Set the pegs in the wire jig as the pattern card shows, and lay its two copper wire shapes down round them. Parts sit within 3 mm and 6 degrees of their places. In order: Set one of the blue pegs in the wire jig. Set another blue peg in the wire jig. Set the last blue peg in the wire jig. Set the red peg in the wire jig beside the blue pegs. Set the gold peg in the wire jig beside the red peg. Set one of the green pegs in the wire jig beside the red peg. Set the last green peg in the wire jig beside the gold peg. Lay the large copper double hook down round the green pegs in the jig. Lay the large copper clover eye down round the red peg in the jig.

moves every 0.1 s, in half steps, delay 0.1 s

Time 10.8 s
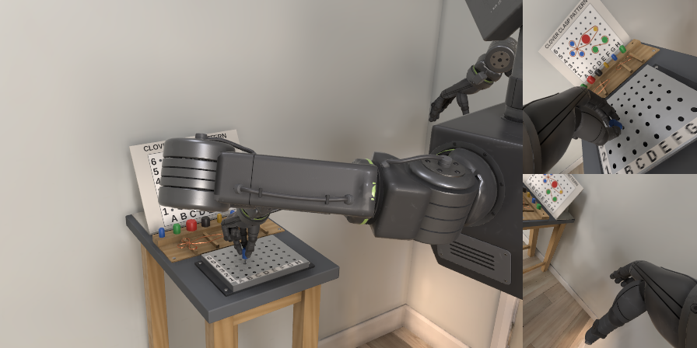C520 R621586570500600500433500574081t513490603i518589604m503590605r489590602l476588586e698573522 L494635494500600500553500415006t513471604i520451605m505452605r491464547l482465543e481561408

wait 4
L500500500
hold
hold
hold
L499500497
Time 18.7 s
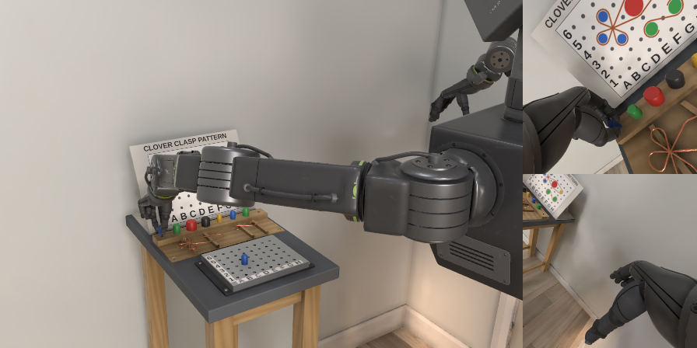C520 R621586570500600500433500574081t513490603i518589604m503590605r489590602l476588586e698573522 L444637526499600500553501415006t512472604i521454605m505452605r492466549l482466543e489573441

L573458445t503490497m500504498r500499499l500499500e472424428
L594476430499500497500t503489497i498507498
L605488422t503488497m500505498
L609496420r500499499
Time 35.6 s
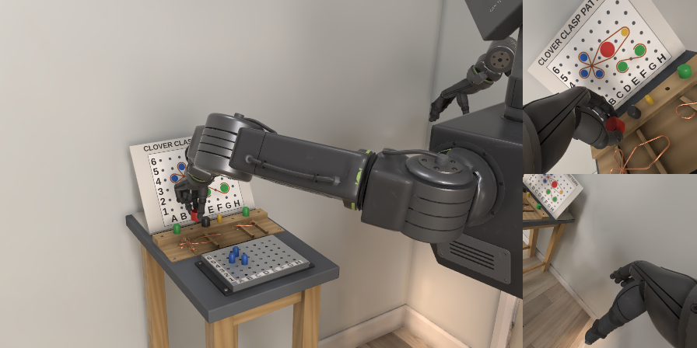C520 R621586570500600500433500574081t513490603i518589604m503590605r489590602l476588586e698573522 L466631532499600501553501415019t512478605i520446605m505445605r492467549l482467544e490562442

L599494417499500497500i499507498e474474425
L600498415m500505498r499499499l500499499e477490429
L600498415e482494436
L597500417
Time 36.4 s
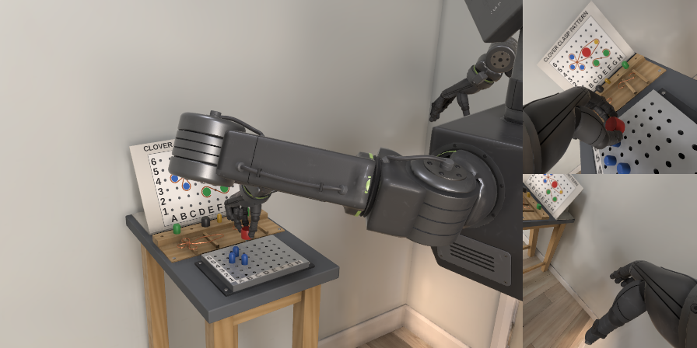C520 R621586570500600500433500574081t513490603i518589604m503590605r489590602l476588586e698573523 L496631507500600501553501415019t512477605i520446605m505445605r491465547l482465542e483557422

L522530483
L509522492
hold
hold
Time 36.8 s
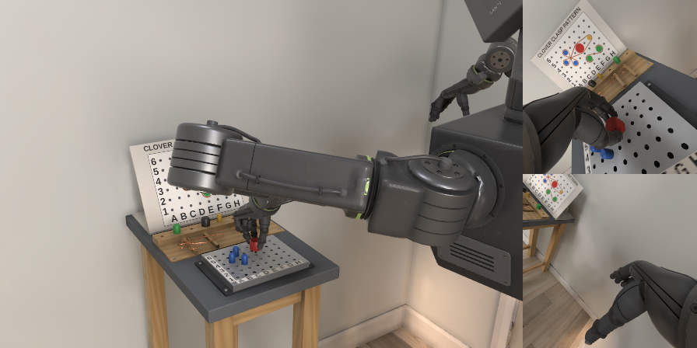C520 R621586570500600500433500574081t513490603i518589604m503590605r489590602l476588586e698573523 L500636504500600500553500415019t512477605i520446605m505445605r491465547l482465542e483560421

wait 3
L500500500
L500504500
L501508498
L501512498e500500504
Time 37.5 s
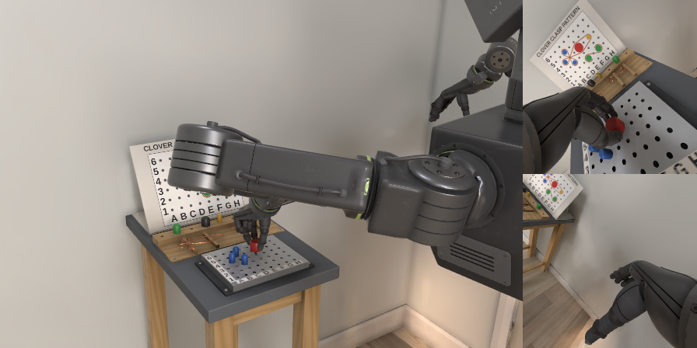C520 R621586570500600500433500574081t513490603i518589604m503590605r489590602l476588586e698573523 L500636504500600500553500415019t512477605i520446605m505445605r491465547l482465542e483560421

L499512497
L499512497
L499512497
hold
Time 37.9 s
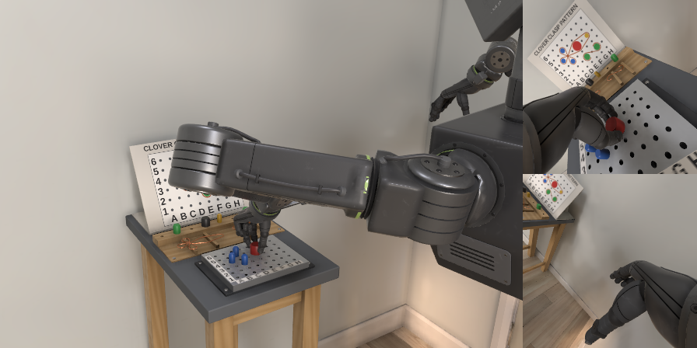C520 R621586570500600500433500574081t513490603i518589604m503590605r489590602l476588586e698573523 L500638504500600500553500415019t512477605i520446605m505445605r491465547l482465542e483561422

L501504498
hold
hold
L499500497t500488496
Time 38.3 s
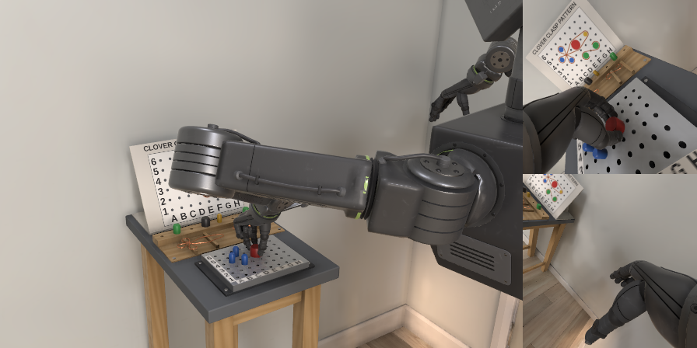C520 R621586570500600500433500574081t513490603i518589604m503590605r489590602l476588586e698573523 L500639504500600500553500415019t512477605i520446605m505445605r491465547l482465542e483562422

hold
hold
hold
Lt501494499i500503499m500503499
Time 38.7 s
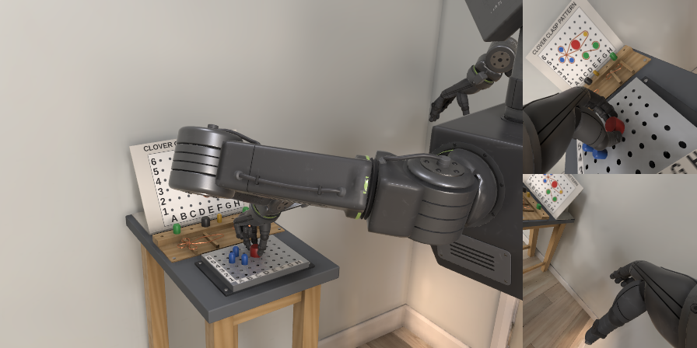C520 R621586570500600500433500574081t513490603i518589604m503590605r489590602l476588586e698573523 L500639504500600500553500415019t511477604i520446605m505445605r491465547l482465542e483562422

Lt500500501i500500501m500501500
Lt500501500i500499500m500499500
Lt500501500i500498500m500498500
Lt500502500i500498500m500497500
Lt500502500i500497500m500497500
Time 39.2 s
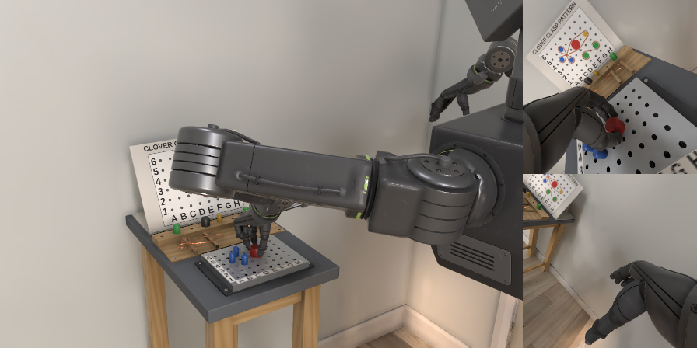C520 R621586570500600500433500574081t513490603i518589604m503590605r489590602l476588586e698573523 L500639504500600500553500415023t511480605i520444606m505443605r491465547l482465542e483562422

Lt500502500
Lt501501500i500497500r500500503l500501503
Lm500499500r500501503
Lr500501506l500502505
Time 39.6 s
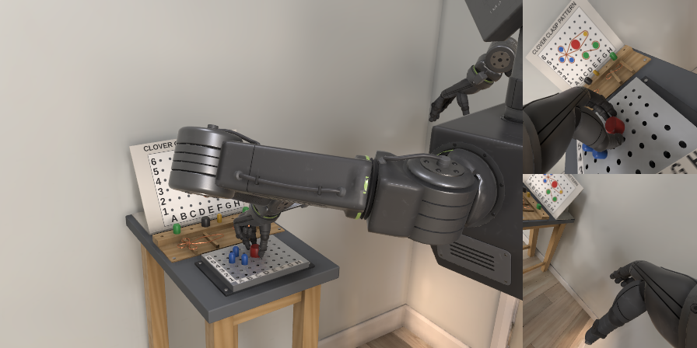C520 R621586570500600500433500574081t513490603i518589604m503590605r489590602l476588586e698573523 L500640504500600500553500415028t512481605i520441606m505441605r491465549l482466544e483562422

L501490498r500501504l500501502
L501476498r500501504l500500501
L494462510t501498500i500502500r500500503l501500503
L481454533t501489498i499506499m500504499r500500501l501500502
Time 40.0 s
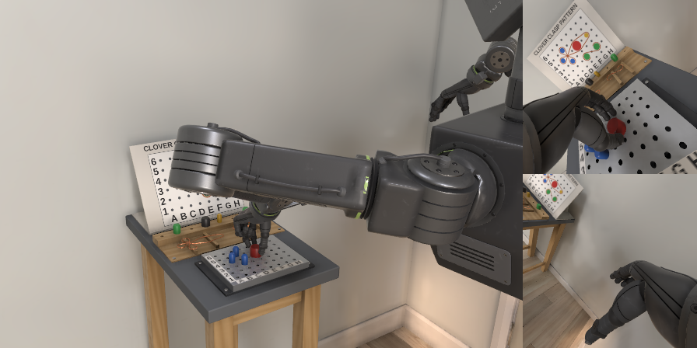C520 R621586570500600500433500574081t513490603i518589604m503590605r489590602l476588586e698573523 L500637504500600500553500415029t512482605i520440606m505440605r492466554l481467547e483561422

L465460561t500497500i500503500m500502500r500500501l501501503e514474540
L449472588t501493499i500505499m500503499l500500501e519484562
L440486606t502484495i499509497m500508497r500500498l500500499e525496580
L435492615t500499500i500501500m500501500r500500499l500499500e531508590
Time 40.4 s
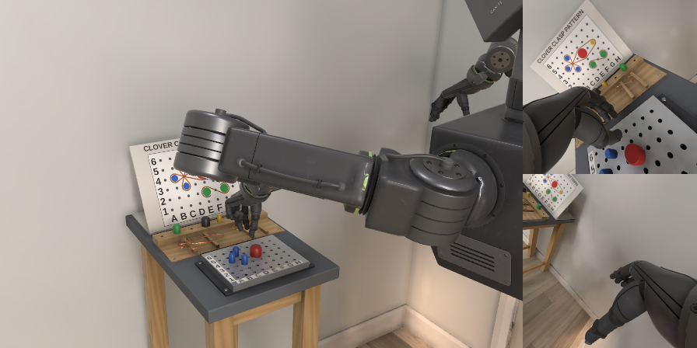C520 R621586570500600500433500574081t513490603i518589604m503590605r489590602l476588586e698573523 L494632515500600500553499415016t513474604i520446605m505443604r492466556l482467550e484557427

L435496615t499507501i500496501r500500501l500500501
L437498612t499511503r500500501
L443500601
L450502589
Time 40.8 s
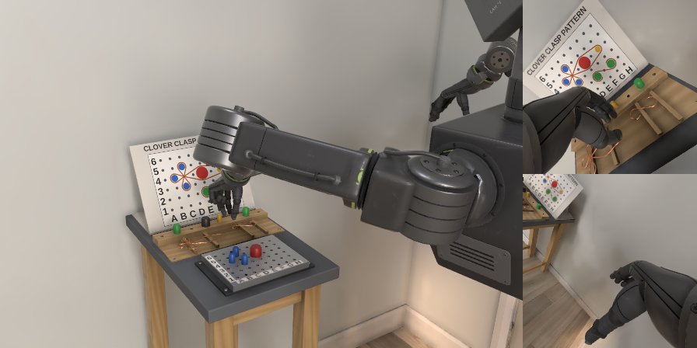C520 R621586570500600500433500574081t513490603i518589604m503590605r489590602l476588586e698573523 L483631534501600499553499415019t513476604i520445605m505444605r492466555l482467550e490559441

L462508566
L475514543
L488514521
L493510508
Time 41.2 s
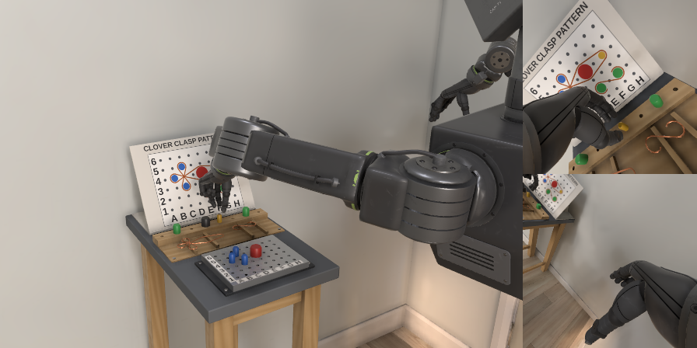C520 R621586570500600500433500574081t513490603i518589604m503590605r489590602l476588586e698573523 L477633545501600500553499415021t513478605i520444605m505444605r492466555l482467550e496566452

L497504501
hold
hold
L500508496
L500516496
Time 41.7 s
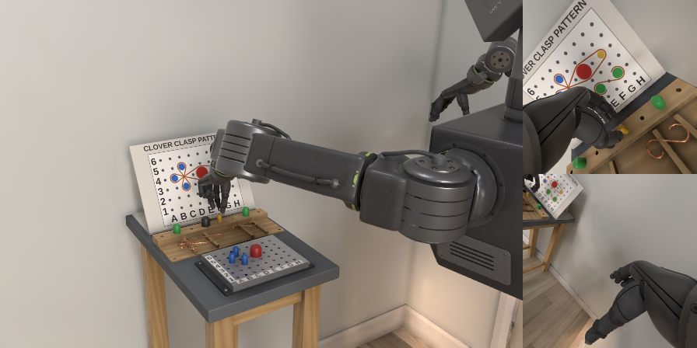C520 R621586570500600500433500574081t513490603i518589604m503590605r489590602l476588586e698573523 L476634546500600500553500415021t513478605i520444605m505444605r492466555l482467550e497568454

L500524496
L502528497t500496500i500502500m500502501
L501526498t500493500i500505500m500504501
L501520498m500504500
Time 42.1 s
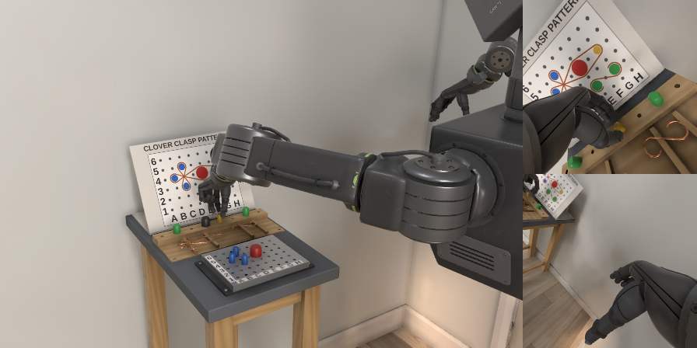C520 R621586570500600500433500574081t513490603i518589604m503590605r489590602l476588586e698573523 L476637546500600500553500415020t513477605i520445605m505444605r492466555l482467550e497570454

Lt500494500i500505500m500506500
Lt500495500i500505500m500506500
L500500496499500502500t500495500i500505500m500505500
Lt500499500i500506500m500501500
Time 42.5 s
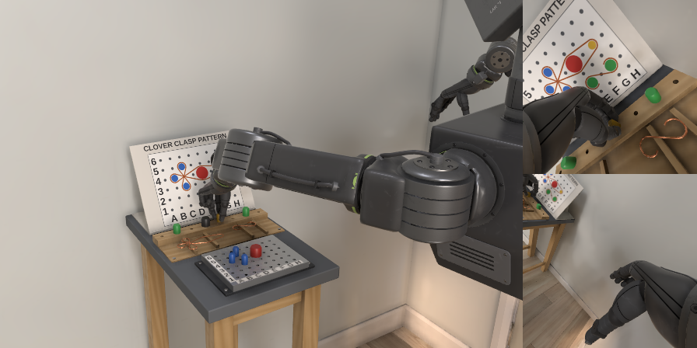C520 R621586570500600500433500574081t513490603i518589604m503590605r489590602l476588586e698573523 L476640546500600500553500415007t513470605i520451606m505450606r492466555l482467550e498572455

Lt500494498i500502499m500502499l500500499
Lt501489496i499503498m500504497r500500498l500500498
Lt501487495i499503498m500505497l501500498
Lt501490497r500500497l501500498
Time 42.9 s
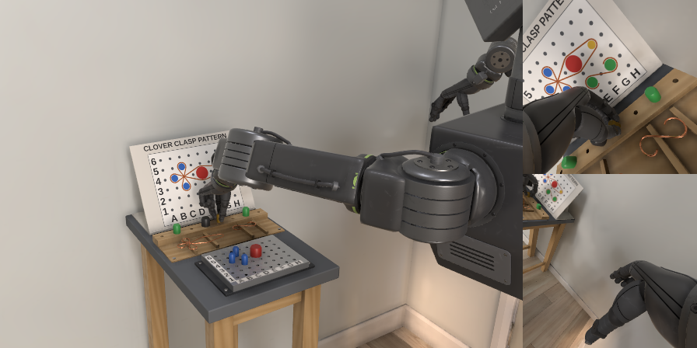C520 R621586570500600500433500574081t513490603i518589604m503590605r489590602l476588586e698573523 L476640546500600500553500415004t513469605i520452606m505451606r492466555l482467549e498572455

L499490497l501499498e502492504
L499474497r500500498e500482500
Re499496502 L510456487t501491497r500500498l500500498e489464487
L525442468r500500498l500500498e476448465
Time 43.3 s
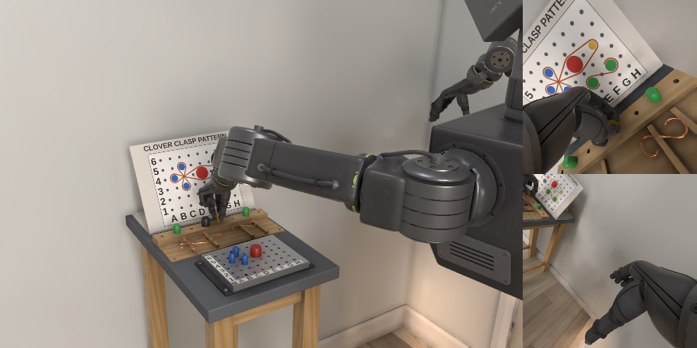C520 R621586570500600500433500574081t513490603i518589604m503590605r489590602l476588586e698573523 L476639546500600500553500415004t513468605i520452605m505451605r492466552l483466547e498570455

L548444442t501490496i499505498r500500498e465438445
L567460416t501489496m500506498r500500498l500500498e461436431
L582478399t501488496i498506498r500499498e463446425
L591492391499500497500m500507497l500499498e467456425
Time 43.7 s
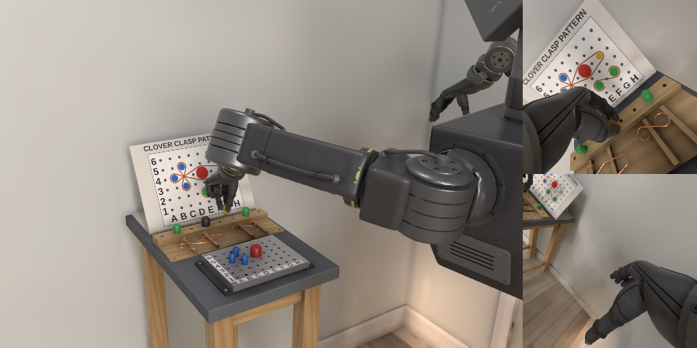C520 R621586570500600500433500574081t513490603i518589604m503590605r489590602l476588586e698573522 L483631539499600500553501415003t513468604i520452605m505451605r492466550l482466545e493561447

L592496389r500499499
L592500389r500499499
L584508399
L571520414e486502464
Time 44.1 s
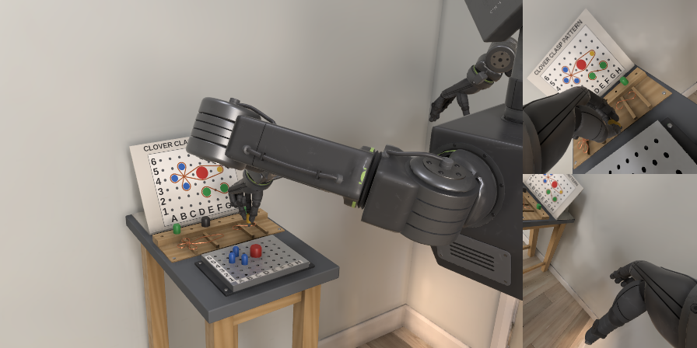C520 R621586570500600500433500574081t513490603i518589604m503590605r489590602l476588586e698573523 L498630521499600501553501415004t513468605i520452605m505451605r492465548l482465543e487555435

L552530438e490512481
L531534463e497516498
L516528481
L505518491
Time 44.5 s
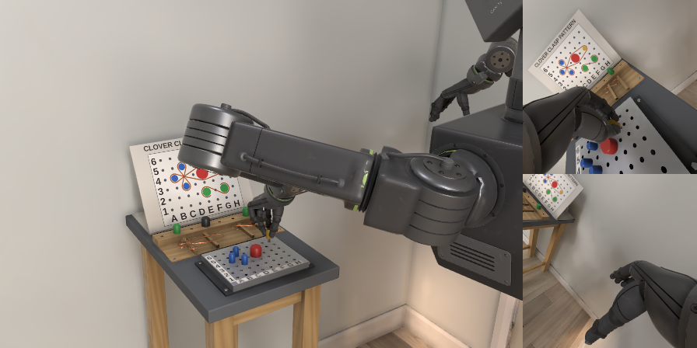C520 R621586570500600500433500574081t513490603i518589604m503590605r489590602l476588586e698573523 L507633510500600500553501415004t513468605i520452605m505451605r492465548l482465543e485556430

hold
hold
hold
hold
L501502498
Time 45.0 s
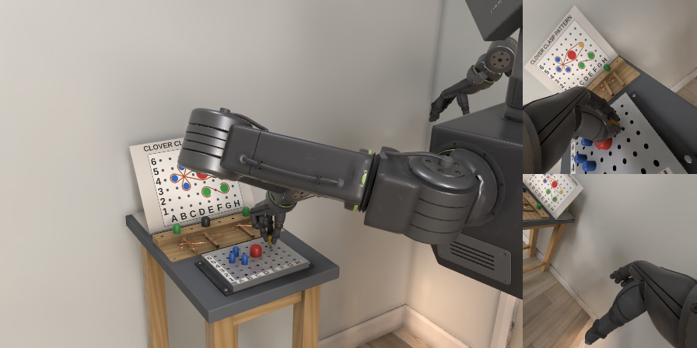C520 R621586570500600500433500574081t513490603i518589604m503590605r489590602l476588586e698573522 L508636509500600500553500415004t513468605i520452605m505451605r492465548l482465543e485558431

L502506497
L502510497
L502512497
L501512498
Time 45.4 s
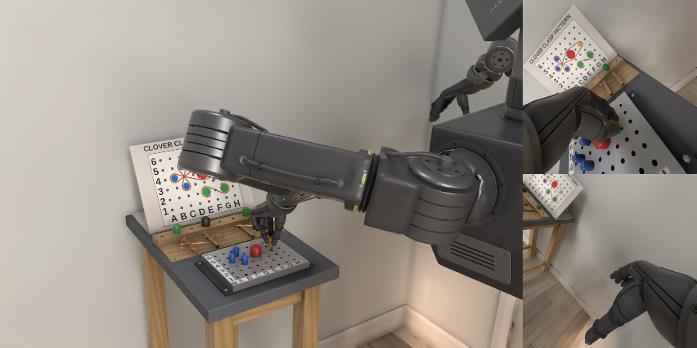C520 R621586570500600500433500574081t513490603i518589604m503590605r489590602l476588586e698573522 L508637509500600500553500415004t513468605i520452605m505451605r492465548l482465543e485558431

L501512498
L499512497
L499510497
L499508497
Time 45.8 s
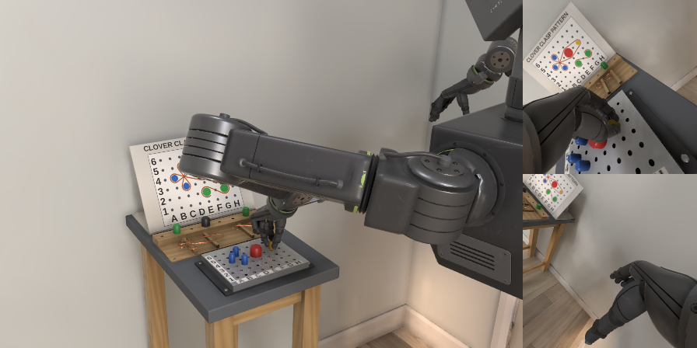C520 R621586570500600500433500574081t513490603i518589604m503590605r489590602l476588586e698573522 L508639509500600500553500415004t513468605i520452605m505451605r492465548l482465543e485560431

hold
hold
hold
Lt500494498i500503499m500503499
Lt500499500i500499500m500500501
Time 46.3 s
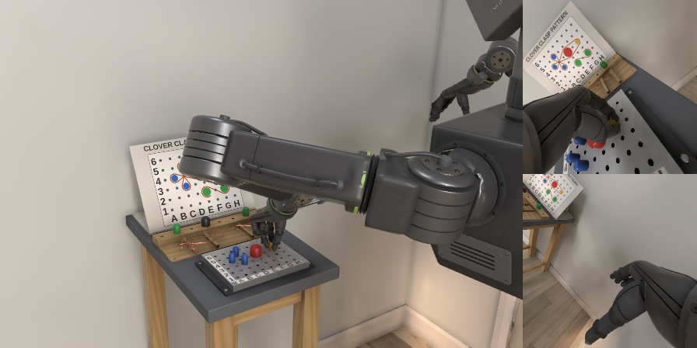C520 R621586570500600500433500574081t513490603i518589604m503590605r489590602l476588586e698573522 L508640509500600500553500415004t513468605i520452605m505451605r492465548l482465543e485560431

Lt500501500m500499500
Lt500501500i500498500m500498500
Lt500502500i500498500m500497500
Lt500502500i500497500m500497500
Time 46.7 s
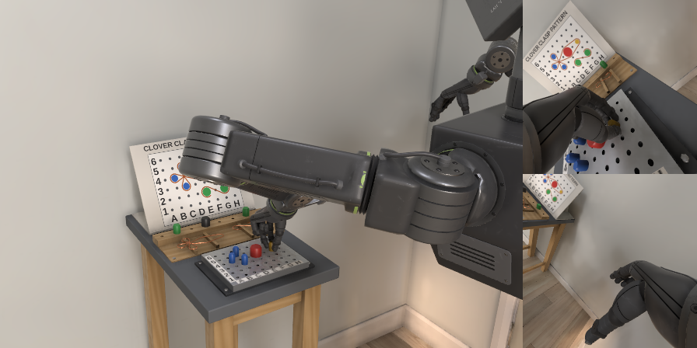C520 R621586570500600500433500574081t513490603i518589604m503590605r489590602l476588586e698573522 L508640509500600500553500415007t513471605i520451605m505450605r492465548l482465543e485561432

Lt500504500i500496500m500496500
Li500498500m500499500r500500501l500500501
Li500499500r500502503l500501503
Lr500501505
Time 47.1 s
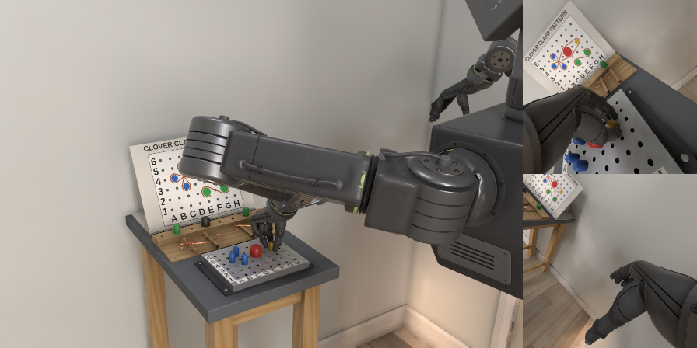C520 R621586570500600500433500574081t513490603i518589604m503590605r489590602l476588586e698573522 L508640509500600500553500415014t513474605i520447605m505446606r492465548l482465543e485561432

L499490497l500501504
L499474497r500500502
L496460511t500504500i500495500m500496500r500500502l500500502
L488450537t500506500i500494500m500494500l500500501
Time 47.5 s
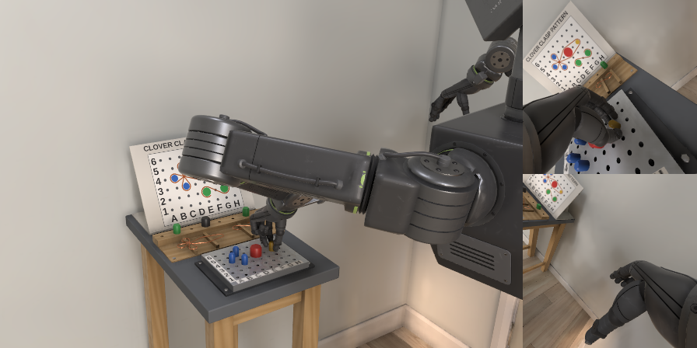C520 R621586570500600500433500574081t513490603i518589604m503590605r489590602l476588586e698573522 L508639509500600500553500415015t513475605i520447605m505447606r492466552l482467547e485560431

L477456568r500500502l500500501e519472539
L466470598r500500502l501501502e528484560
L459484618e537500579
L458492628e544516591
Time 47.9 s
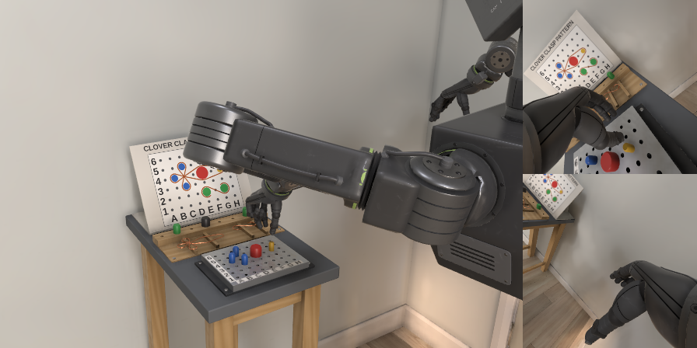C520 R621586570500600500433500574081t513490603i518589604m503590605r489590602l476588586e698573522 L505632518500600499553499415026t513480605i520441605m505441606r492466555l482467549e488556436

L458496628e549528591
L459498626e556536590
L461500614e557546584
L465502600e560546576
